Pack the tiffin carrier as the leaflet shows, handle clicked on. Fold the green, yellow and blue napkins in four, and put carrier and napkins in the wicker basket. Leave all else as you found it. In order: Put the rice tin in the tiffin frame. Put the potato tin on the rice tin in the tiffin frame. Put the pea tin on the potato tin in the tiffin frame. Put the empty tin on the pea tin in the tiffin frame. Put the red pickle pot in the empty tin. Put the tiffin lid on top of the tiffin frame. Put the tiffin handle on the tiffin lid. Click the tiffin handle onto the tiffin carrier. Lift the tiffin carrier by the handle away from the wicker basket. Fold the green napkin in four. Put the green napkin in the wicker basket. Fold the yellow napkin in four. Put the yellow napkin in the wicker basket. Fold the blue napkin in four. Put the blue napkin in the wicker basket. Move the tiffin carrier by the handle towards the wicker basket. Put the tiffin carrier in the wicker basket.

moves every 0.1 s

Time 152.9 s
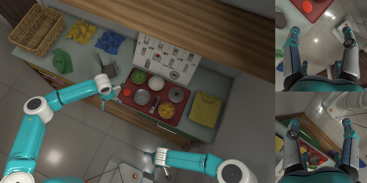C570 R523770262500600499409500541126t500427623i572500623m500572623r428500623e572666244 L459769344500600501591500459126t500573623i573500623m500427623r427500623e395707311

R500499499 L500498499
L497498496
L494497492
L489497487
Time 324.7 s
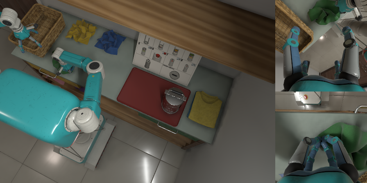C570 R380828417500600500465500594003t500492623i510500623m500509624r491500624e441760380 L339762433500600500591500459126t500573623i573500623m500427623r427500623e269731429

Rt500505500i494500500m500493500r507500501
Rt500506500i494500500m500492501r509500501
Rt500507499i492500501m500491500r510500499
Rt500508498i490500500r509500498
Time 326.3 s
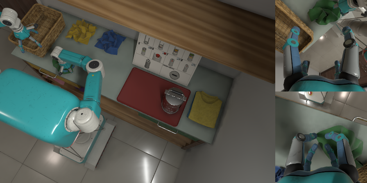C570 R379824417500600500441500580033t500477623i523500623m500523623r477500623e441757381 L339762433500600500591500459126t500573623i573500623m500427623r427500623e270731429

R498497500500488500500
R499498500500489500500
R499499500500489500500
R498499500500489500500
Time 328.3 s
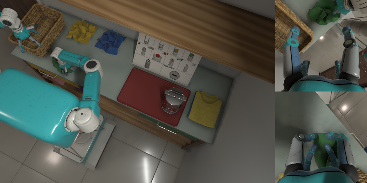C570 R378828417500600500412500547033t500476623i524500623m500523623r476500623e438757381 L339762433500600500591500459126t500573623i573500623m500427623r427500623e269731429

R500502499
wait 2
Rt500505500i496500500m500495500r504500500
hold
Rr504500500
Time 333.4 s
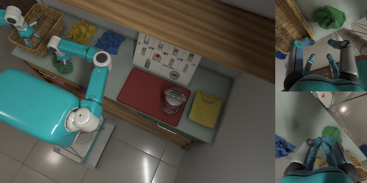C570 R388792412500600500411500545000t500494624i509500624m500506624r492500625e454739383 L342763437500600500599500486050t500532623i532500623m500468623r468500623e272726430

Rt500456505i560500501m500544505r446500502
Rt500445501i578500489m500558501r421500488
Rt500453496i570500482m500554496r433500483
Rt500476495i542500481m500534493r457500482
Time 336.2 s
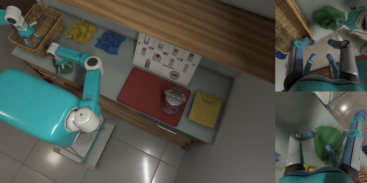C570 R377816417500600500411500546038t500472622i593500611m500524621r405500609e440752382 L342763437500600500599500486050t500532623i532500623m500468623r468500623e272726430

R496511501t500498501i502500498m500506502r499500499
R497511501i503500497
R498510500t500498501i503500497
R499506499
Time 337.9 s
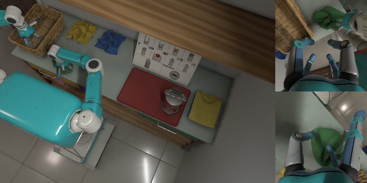C570 R376822418500600500411500547046t500470623i593500611m500529623r404500608e440760384 L343763437500600500599500486050t500532623i532500623m500468623r468500623e275734431

R500500500e502508503 Le503510502
Re501505502
L499499499
hold
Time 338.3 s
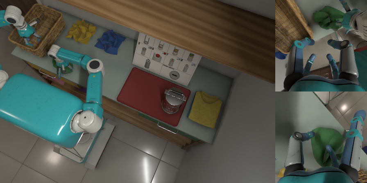C570 R376822418500600500412500547046t500470623i593500611m500529623r404500608e440763385 L342762437500600500599500486050t500532623i532500623m500468623r468500623e276736432

hold
hold
hold
hold
R500501499 L500499499
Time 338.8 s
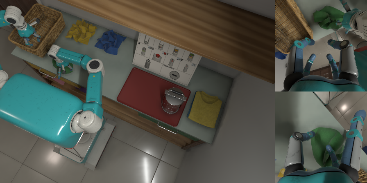C570 R376822418500600500412500547046t500470623i593500611m500529623r404500608e440763385 L342763437500600500599500486050t500532623i532500623m500468623r468500623e275736432

R500503499
R500505499
R500507499
R500508499
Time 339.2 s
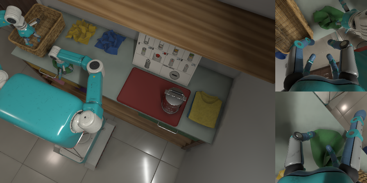C570 R376825418500600500412500547046t500470623i593500611m500529623r404500608e440764385 L343763437500600500599500486050t500532623i532500623m500468623r468500623e276736432

R500507499
R500506499
R500505499
R500504500
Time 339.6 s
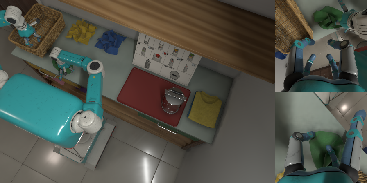C570 R376828418500600500412500547045t500470623i593500611m500529623r404500608e440766384 L343763437500600500599500486050t500532623i532500623m500468623r468500623e276736432

R500502500
Rm500501500
hold
Rm500502500
R500501499m500502501
Rt500504500m500497501
Rt500505500
Rm500496500
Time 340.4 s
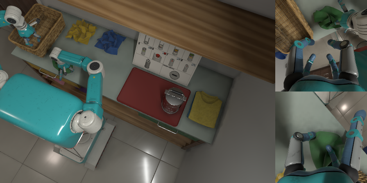C570 R376828418500600500412499547042t500473623i593500611m500528623r404500608e440766384 L343763437500600500599500486050t500532623i532500623m500468623r468500623e276736432

Rt500505500m500495500
Rt500505500
hold
Rt500505500m500495500
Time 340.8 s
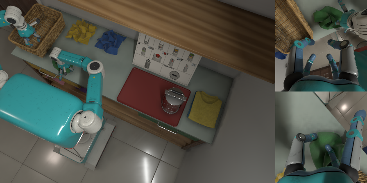C570 R376828418500600500412499547034t500478623i593500611m500525623r404500608e440766384 L343763437500600500599500486050t500532623i532500623m500468623r468500623e276736432

Rt500505500
Rt500505500m500495500
Rt500505500m500495500
Rt500505500m500495500
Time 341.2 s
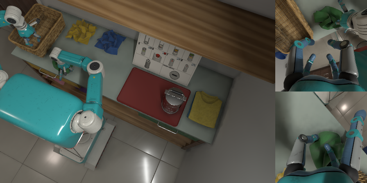C570 R376828418500600500412500547025t500482623i593500611m500521623r404500608e440766384 L343763437500600500599500486050t500532623i532500623m500468623r468500623e276736432

Rt500505500m500495500
Rt500505500m500495500
Rt500506500m500495500
Rt500506500m500495500
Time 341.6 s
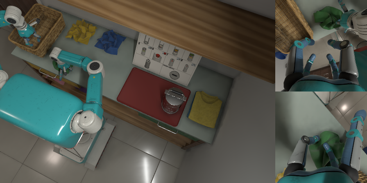C570 R376828418500600500412500547016t500487624i593500611m500517623r404500608e440766384 L343763437500600500599500486050t500532623i532500623m500468623r468500623e276736432

Rt500506499m500495500
Rt500506499m500495500
Rt500506499m500495500
Rt500505500m500495500
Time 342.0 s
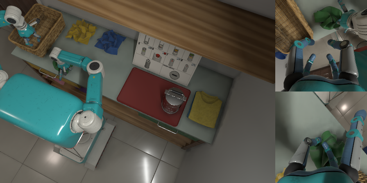C570 R376828418500600500412500547005t500494623i593500611m500512623r404500608e440766384 L342763437500600500599500486050t500532623i532500623m500468623r468500623e276736432

Rt500505500m500501500
Rt500505500m500501500
Rm500499500
Rt500509493i502500498m500484491r502500502
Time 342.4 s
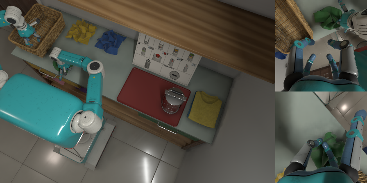C570 R376828418500600500412500547001t500498624i593500611m500513623r404500608e440766384 L343763437500600500599500486050t500532623i532500623m500468623r468500623e276736432

Rt500519485i499500501m500470480r505500504
Rt500525477i497500503m500462468
Rt500525478i495500504r505500504
Ri495500504r505500504
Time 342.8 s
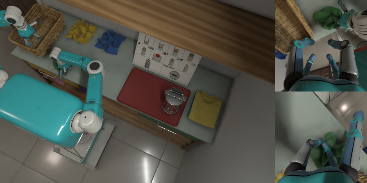C570 R376828418500600500412500547000t500498623i591500613m500511622r408500612e440766384 L343763437500600500599500486050t500532623i532500623m500468623r468500623e276736432

Ri495500503r505500504
Ri496500503r506500504
Rr506500504
R501499500i496500502r506500504
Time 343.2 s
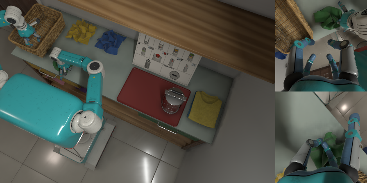C570 R376828418500600500412500547000t500498623i586500617m500510622r414500617e440766384 L343763437500600500599500486050t500532623i532500623m500468623r468500623e276736432

R501496499i498500501r506500503
R501492499
R501489499i497500501
R501486499i496500502r504500502
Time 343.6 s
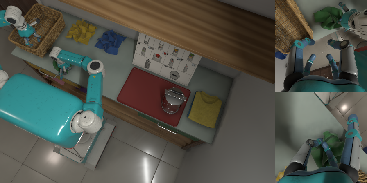C570 R376826418500600500412500547000t500498623i583500618m500510622r421500620e441765385 L343763437500600500599500486050t500532623i532500623m500468623r468500623e276736432

R501484498i496500502r504500502
R502481498i496500502
R504480497i496500502
R506479497
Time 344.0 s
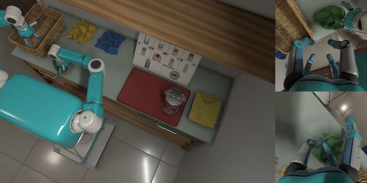C570 R378818417500600500412500547000t500498623i578500621m500510622r424500622e443761385 L343763437500600500599500486050t500532623i532500623m500468623r468500623e276736432

R506479496i497500501
R507480496
R507480496
R507480496
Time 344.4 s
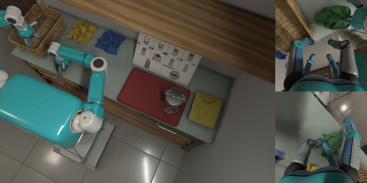C570 R381810416500600500411500547000t500498623i575500622m500510622r424500622e446757385 L343763437500600500599500486050t500532623i532500623m500468623r468500623e276736432

R507480496
R507480496
R508481496
R506484496
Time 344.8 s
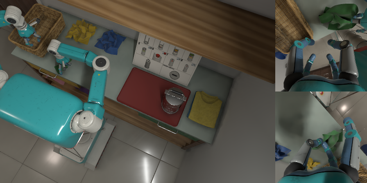C570 R384802414500600500411500546000t500498623i575500622m500510622r424500622e450753385 L343763437500600500599500486050t500532623i532500623m500468623r468500623e276736432

R504488498
R501493498
R500497499
hold
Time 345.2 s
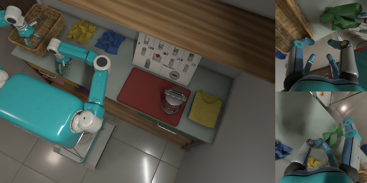C570 R385799413500600500411500546000t500498623i575500622m500510622r424500622e451752385 L343763437500600500599500486050t500532623i532500623m500468623r468500623e276736432

hold
R500499499
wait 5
Lt500501500i502500500m500499500r498500500
Lt500509503i514500502m500491503r486500502
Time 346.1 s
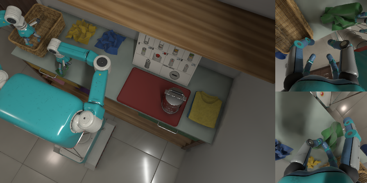C570 R385799413500600500411500546000t500498623i575500622m500510622r424500622e451752385 L343763437500600500599500486051t500532623i533500623m500468623r467500623e276736432

Lt500523503i532500501m500476503r468500501
Lt500535501i553500491m500465501r447500491
Lt500532497i547500488m500467497r453500488
Li536500484r464500484
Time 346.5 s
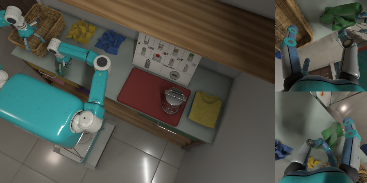C570 R385799413500600500411500546000t500498623i575500622m500510622r424500622e451752385 L343763437500600500599500486120t500567625i583500618m500434625r417500618e276736432

Li514500492r486500492
Lt500503499i509500493r491500493
Li505500496r495500496
Lt500498500m500502500
